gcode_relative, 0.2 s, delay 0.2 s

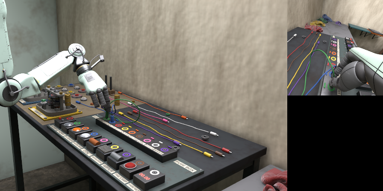R 396 -246 88, 22 -25 -94, -70 -71 3, 0, tips 20 47 150, 22 67 151, 8 52 90, -13 49 79. Base. Camera -654 -830 476, 89 36 -27, 38 -93 2

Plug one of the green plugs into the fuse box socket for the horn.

G91 G1 X-0.3 Y1.3 Z-9.4
M100 (thumb) 0.3 1.3 -0.4
M100 (index) -0.1 -1.3 -1.2
M100 (middle) 0.0 0.1 -2.5
M100 (ring) 0.0 0.1 -1.0
